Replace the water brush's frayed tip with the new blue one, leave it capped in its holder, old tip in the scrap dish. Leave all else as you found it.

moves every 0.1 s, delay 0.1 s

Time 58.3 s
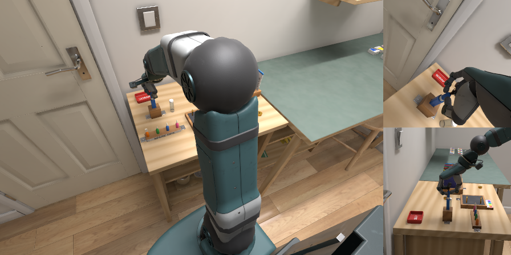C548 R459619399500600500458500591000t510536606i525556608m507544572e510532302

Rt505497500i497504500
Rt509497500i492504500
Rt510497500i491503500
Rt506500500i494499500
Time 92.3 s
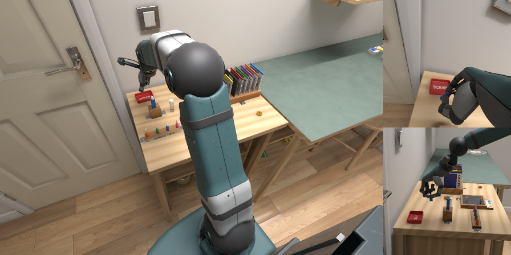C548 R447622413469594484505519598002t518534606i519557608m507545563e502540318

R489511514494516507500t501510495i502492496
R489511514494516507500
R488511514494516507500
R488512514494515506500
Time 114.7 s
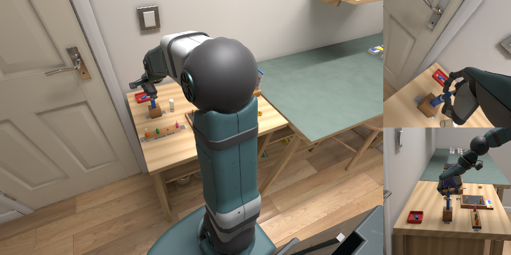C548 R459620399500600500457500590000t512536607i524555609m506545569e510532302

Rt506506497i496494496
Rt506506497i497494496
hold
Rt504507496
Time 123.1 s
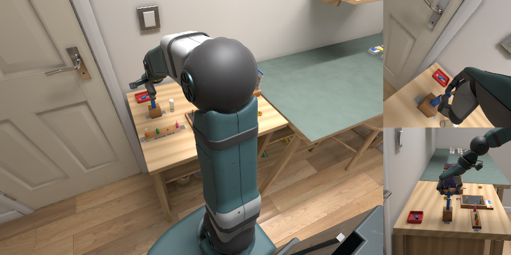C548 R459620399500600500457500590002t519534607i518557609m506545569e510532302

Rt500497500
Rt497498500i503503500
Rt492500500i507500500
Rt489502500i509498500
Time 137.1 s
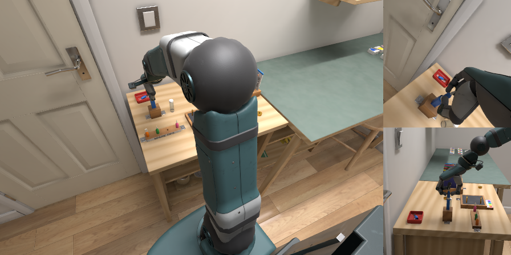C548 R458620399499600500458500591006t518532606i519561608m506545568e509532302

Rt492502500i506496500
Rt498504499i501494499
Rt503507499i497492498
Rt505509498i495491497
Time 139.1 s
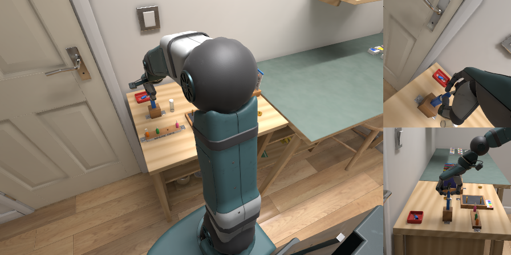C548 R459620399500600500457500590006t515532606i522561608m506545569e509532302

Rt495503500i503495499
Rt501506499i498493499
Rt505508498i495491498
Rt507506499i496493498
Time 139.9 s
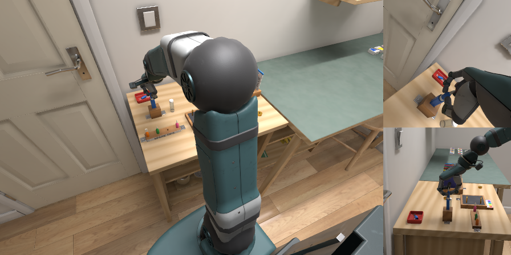C548 R459620399500600500457500590000t512537607i525555609m506545569e509532302

Rt507505497i496495496
Ri496495496
Rt505505496
hold
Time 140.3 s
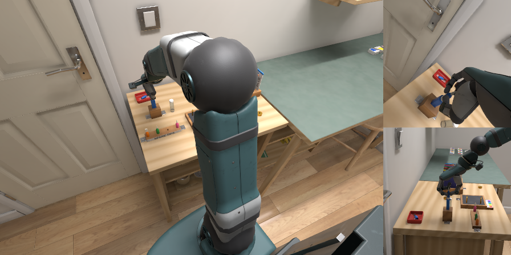C548 R458620399500600500457500590000t517536607i521557609m506545569e510532302

Rt501498500i498500500
Rt500496500i499503500
Rt500495500i499505500
Rt498497500i500504499
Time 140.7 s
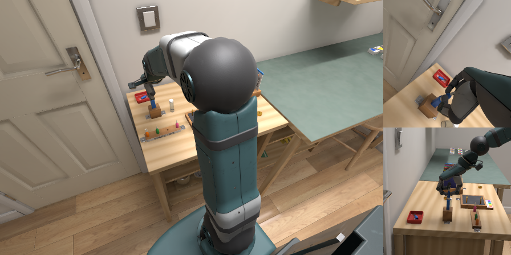C548 R458620399500600500457500591003t520534606i518559609m506545569e509532302

Rt494499500i504502499
Rt490501501i508499500
Rt490502500i510497500
Rt494502500i506496500
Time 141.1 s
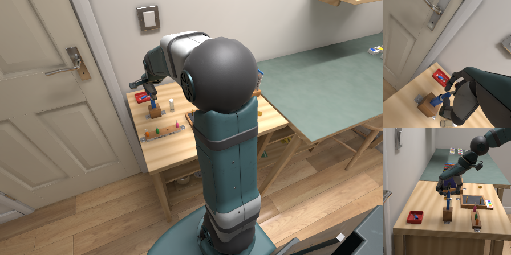C548 R459620399500600500457500590006t514532606i522561608m506545569e509532302

Rt499505499i500494499
Rt504508499i496491498
Rt506509498i495491497
Rt506505499i496494498
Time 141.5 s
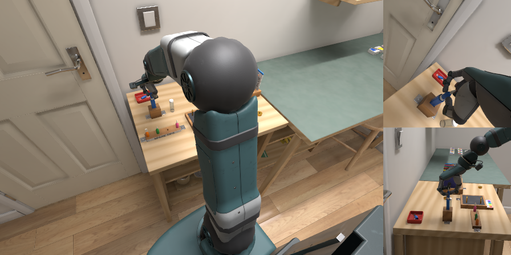C548 R459620399500600500457500590000t509537606i526555607m506545569e509532302

Ri496495497
Rt506504498
Ri496495496
Rt506504497
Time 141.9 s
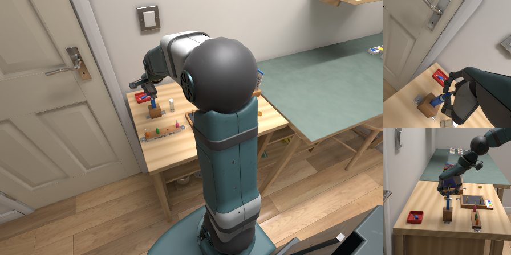C548 R459620399500600500457500590000t513537607i525555609m506545569e510532302

Rt505505496i496495496
Rt505505496
hold
Rt503504498
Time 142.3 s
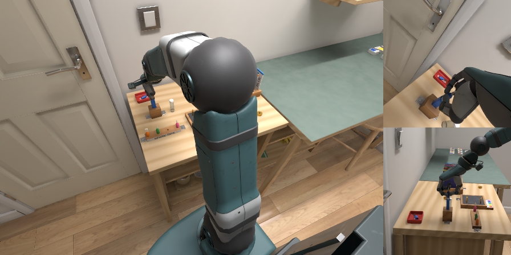C548 R458620399499600499458500591000t519538605i520556609m506545568e509532302

Rt500495502i498503500
Rt500493502i498506500
Rt499493501
Rt496496500i502503499
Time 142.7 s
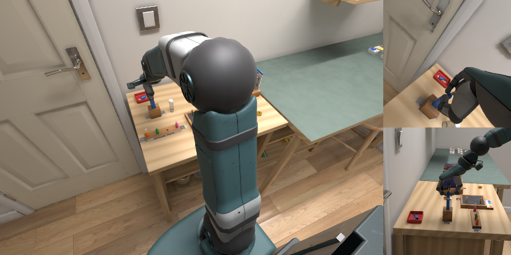C548 R457620398499600499458500591003t520534606i518560609m506545568e509532301

Rt492499500i507500499
R504500502t489501501i509498500
Rt491502500i507496500
Rt496504500i502495500
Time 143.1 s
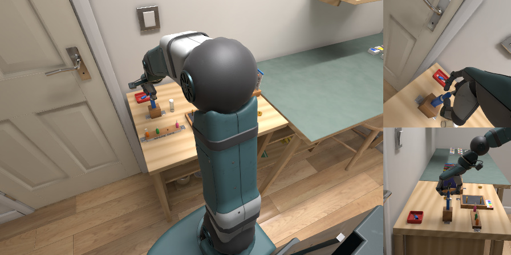C548 R458620399500600500457500591005t510533606i526560608m506545569e509532302

Rt503507498i498493498
Rt506509498i495491497
R501500501t506506499
Rt505504499i497495498
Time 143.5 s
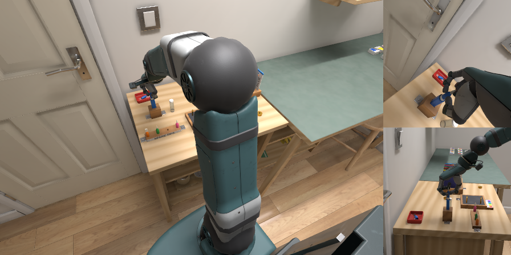C548 R459620399500600500457500590000t511538606i526554608m506545569e509532302

Rt505504498i497495497
Rt505504497
R501501500t506504497i496495496
Rt506504497
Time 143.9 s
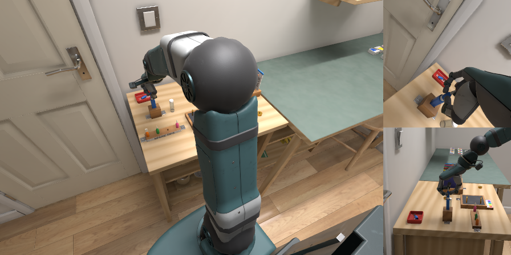C548 R459619399500600500457500590000t513537606i525555608m506545569e509532302

Ri496495497
Rt504504498
Rt503504498
Rt500496501i498502500
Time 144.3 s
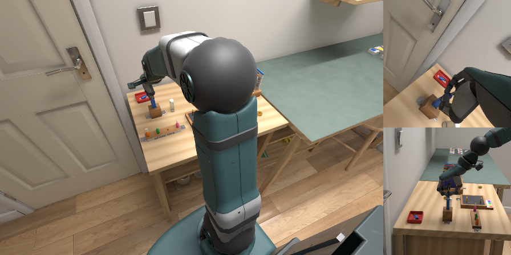C548 R458620399499600499458500591000t519539605i520555608m506545568e509532302

Rt500494501i498506500
Rt500493501i498507500
Rt498496501i500506500
Rt494498501i505501500
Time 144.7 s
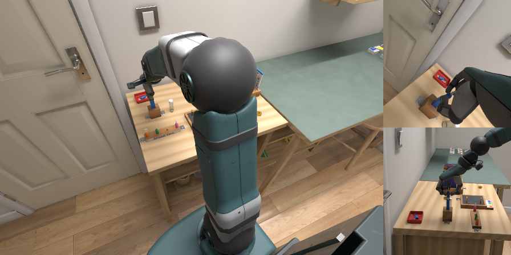C548 R457620398499600499458500591004t520534606i518560608m506545568e509532301

R504501502t490500500i509498500
Rt490502500i509496500
R503500502t494503500i505495500
Rt500505499i499494498
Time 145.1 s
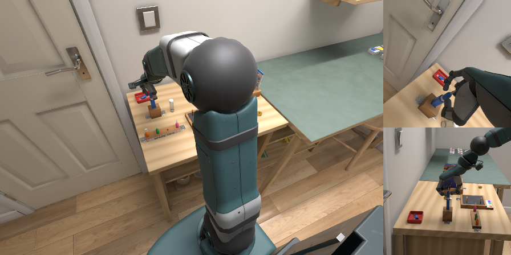C548 R458620399499600500457500591005t510533606i527560608m506545568e509532302

Rt505508498i495492497
Rt506508498i495492497
Rt505505499
Rt505504498i497495497
Rt505504498
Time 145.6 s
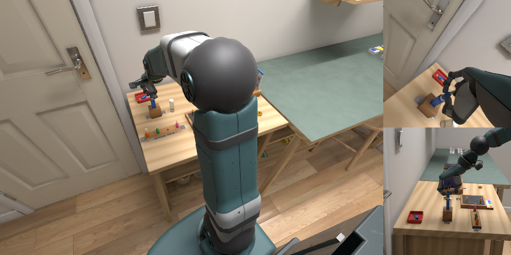C548 R459619399500600500457500590000t511537606i526554608m506545569e509532302

Rt506504497i496496496
Rt506504497i496496497
Rt505504497i496495497
Rt504504498
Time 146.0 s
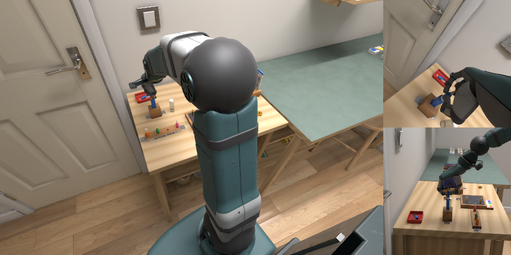C548 R459620399500600500457500590000t516537606i523555608m506545569e509532302

Rt503504498
Ri499495497
Rt500495501i498504500
R507500503t500493501i498507500
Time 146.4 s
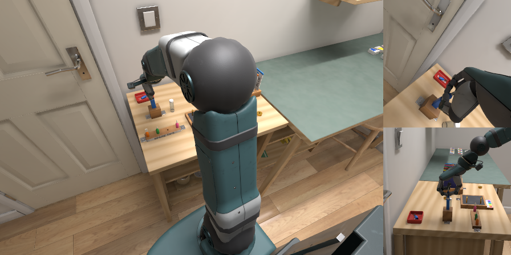C548 R457620398499600499458500591000t520539605i520555608m506545568e509532302

Rt499493501
Rt496496501i503503500
Rt491499501i507499500
R504501502t489501501i509497500
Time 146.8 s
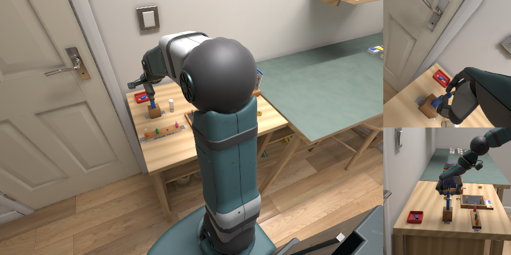C548 R458620399499600499458500591006t518532606i519562608m506545569e509532302

Rt492502500i506496499
Rt498504499i502495499
R502500501t503507498i497492498
Rt506509498i495491497
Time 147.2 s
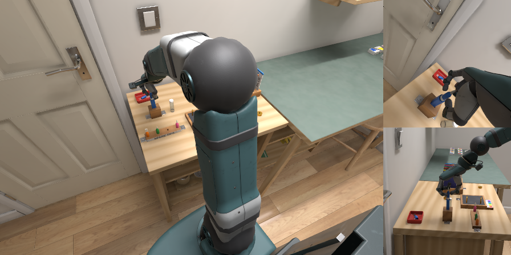C548 R459620399500600500457500590003t508533606i528558608m506545569e509532302

Rt506506499
Ri497495498
hold
Rt504504498
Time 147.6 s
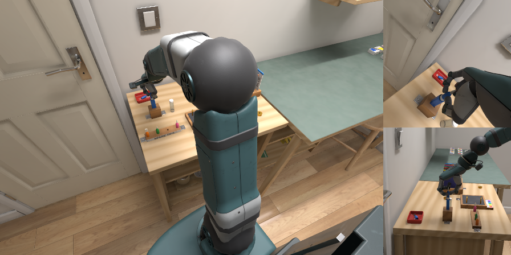C548 R459620399500600500457500590000t512538606i526554608m506545569e509532302

Ri496495497
hold
Rt504504497
Ri498495496
hold
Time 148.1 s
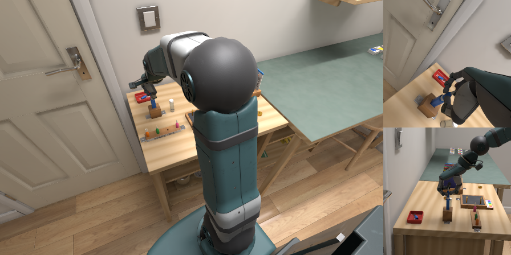C548 R459620399500600500457500591000t514537606i523555609m506545569e509532302

Rt501504498i499496497
Rt498500499i500500498
Rt497496500i502504499
Ri502505500
Rt500496500i500504500
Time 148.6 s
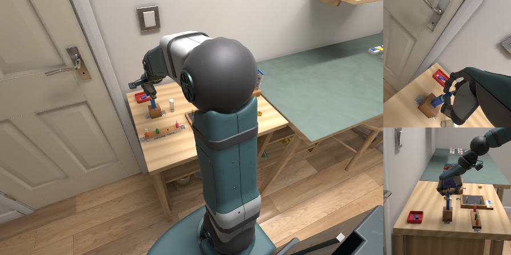C548 R459620399500600500457500590000t513536606i524557608m506545569e509532302

Rt503497500i496503500
Rt505498500i494502500
Rt501500500i499500500
Rt500500501i500501500m500499501
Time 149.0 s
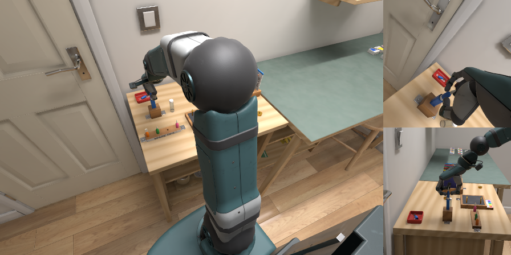C548 R459620399500600500457500590006t515532606i521561608m506545569e509532302

Rt502498501i498502500m500499504
Ri496502500m500499504
R500500500500499499500t502496500i497504500m500499504
R500500500497497497500
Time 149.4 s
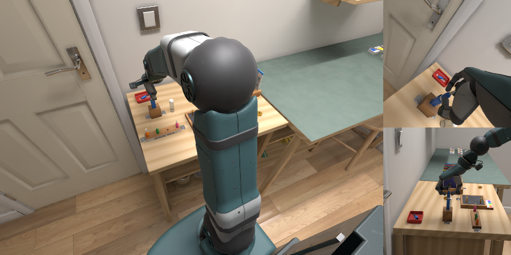C548 R459620399500600500457500590008t517531607i519563608m506544572e509532302

R499500500494495494500i499503500
R499501501491494492500t500499500
R499501501490493491500
R500501500490492491500
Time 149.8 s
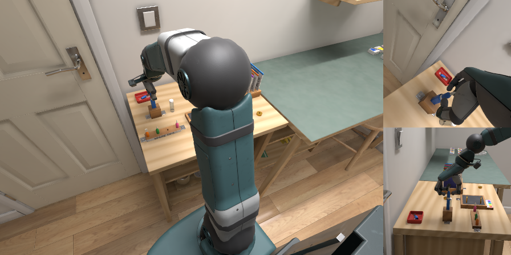C548 R459620399506600494453508588012t518528606i517566608m506543574e508533305

R499500500491492492500
R499500500491493493500
R499501501492494494500
R500501501495496496500
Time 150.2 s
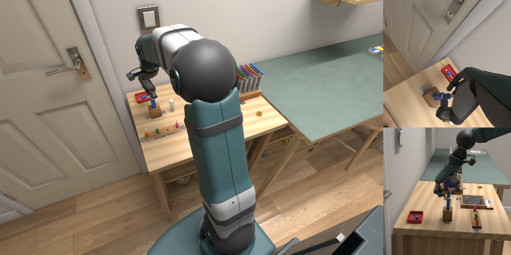C548 R460620399520596482446526580012t518528606i517567608m506543574e504536312

R500500500
hold
Rt500505500i501495500
hold
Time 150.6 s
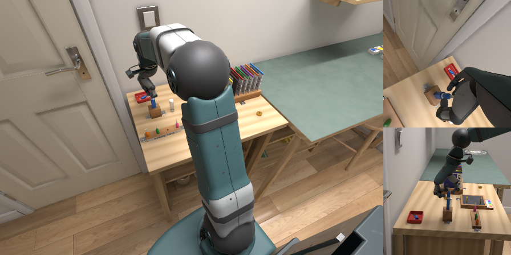C548 R460620399525594477444533576012t518528606i517567608m506543574e503538314

Ri501495500
Ri500495500
Rt500501500i500495500
Rt500501500i500495500
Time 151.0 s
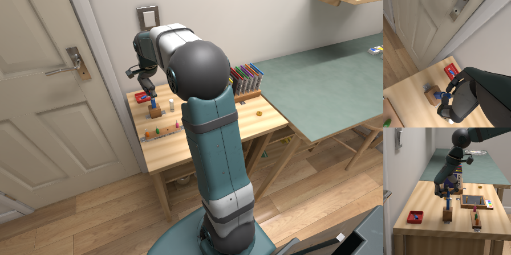C548 R460620399525594478444533576005t518532606i518562608m506543574e503538314

Rt500501499i501497498m500500499
Rt501507496i502493495m500500497
Rt502513493i503488492
Rt501514492i502487491m500500497
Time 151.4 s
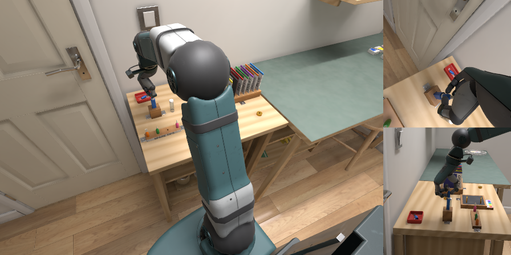C548 R460620399525594478444533576003t518533606i519559608m506543573e503538314

R500500500500502500500t501515492i502485491m500500497
R501500500499506502500t501513493i499488494m500500497
R501499501499511503500m500500497
R502499501498514504500t500513494i501491497m500500497
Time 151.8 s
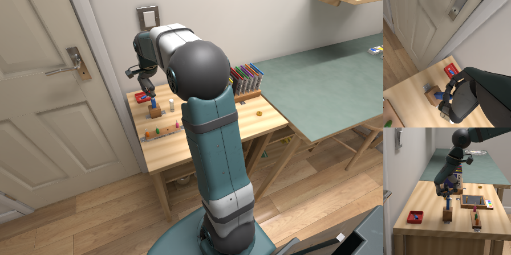C548 R459620399523594476446533578000t519538604i520550603m506545570e503538314

R503500501498516505500t500513494i502490495
R503500501498517505500t500513493m500500497
R503500500498517505500t500515492i502489493m500500497
R503501500498517505500m500500497
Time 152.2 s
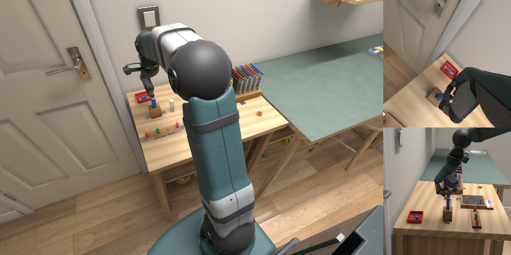C548 R459620398512595470462533587000t519539604i520549605m506546568e504537314

R503501501498517505500t501515492m500500497
R503501501498517505500t501516491i503488492
R504501500498517505500
R504501500498517505500i503488492m500499498
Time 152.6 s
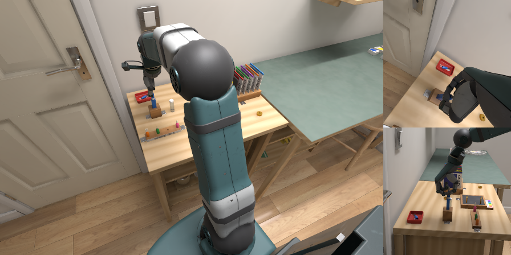C548 R459620398498594466481533592000t519539605i520549606m506547566e505537313

R504501500498517505500t501517491
R504501500498517505500
R504501500498517505500i503487491m500499499
R504502500498516505500t501517490m500499499
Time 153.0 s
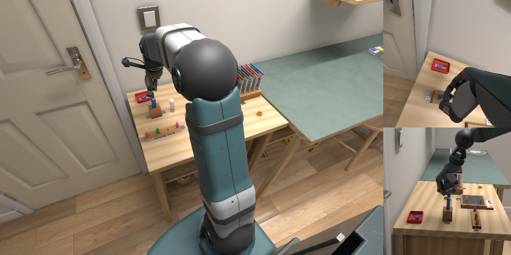C548 R459620398484592465500535594000t519539606i520548606m506547564e506536312

R504502500498514504500
Rt501518490i503487490m500499499
R503502500499504501500
hold
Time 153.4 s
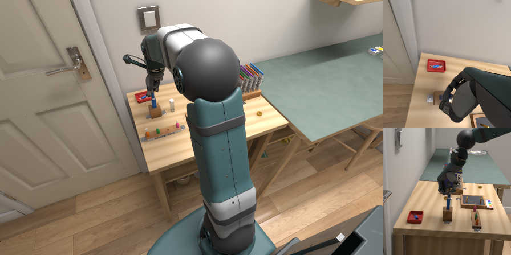C548 R458620398473591467515538591000t519539606i520548607m506546563e507536311

Rt501518489
R501500501500500500500
hold
hold
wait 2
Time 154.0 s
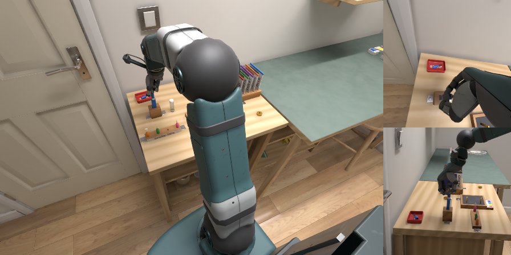C548 R458619399473590467515538591000t519539606i520548607m506545563e506536311

Rt501512493i502493494m500500502
Rt499499498i499507499m500499503
Rt498488501i498519501m500499509
Rt498486502i497520502m500499506
Rt498487502i497518502
Rt499494499i499507500m500500505
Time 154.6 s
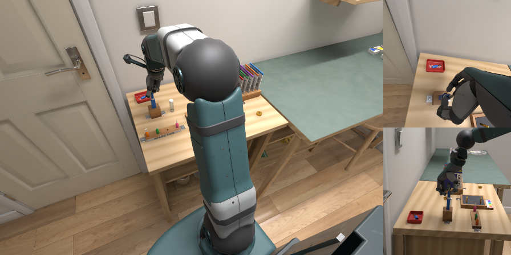C548 R458620399472590467516538591012t517528607i517566608m506544570e506536311

R499500499t500499499i500501500
R499500499500499500500i500498500
R500500499502496499500t500501500i500498500
R501501499505492499500t500501500i500498500
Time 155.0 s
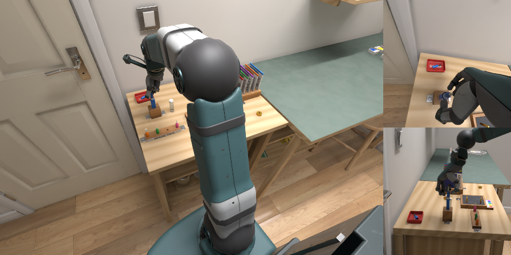C548 R458620398473590467515538591017t517525606i517569608m506544574e506536311

R501501500507488499500t500501500
R501500500508487498500
R501500500509486498500
R500499500509486498500
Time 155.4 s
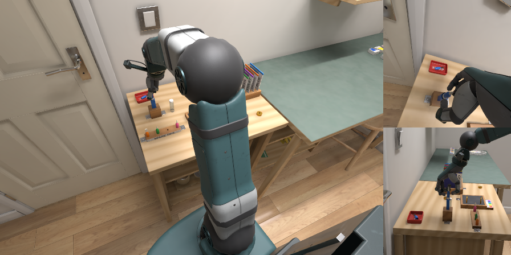C548 R459620398480594472500528596015t517526606i517568608m506544575e507535309

R500499500509487497500
R499500500509487497500
R499499500509487497500
R500499499509487496500
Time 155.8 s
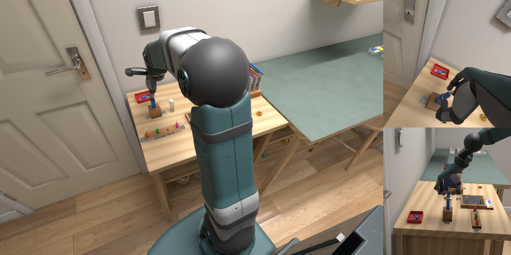C548 R459620399489598482481515597015t517526606i517568608m506544575e508533306

R500499500509487496500
R500500500509487496500
R499499500509488496500
R499500499508490496500
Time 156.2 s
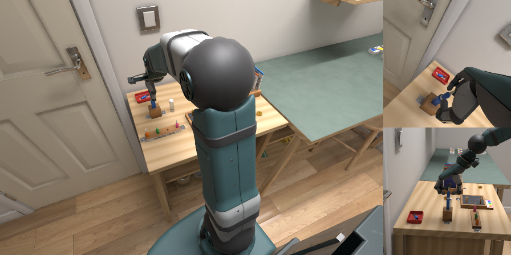C548 R459620399497600494464504593015t517526606i517568608m506544575e509532303

R500500500505494498500
R500500500
hold
R500499500500500500500
Rt501504500i501495500
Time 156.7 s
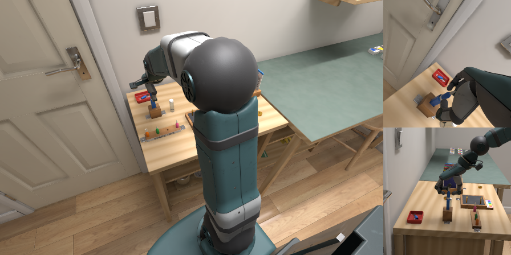C548 R459620399500600500457500590015t517526606i517568608m506544575e510532302

hold
Ri500495500
Rt500502500i500495500
Rt500502500i501495500
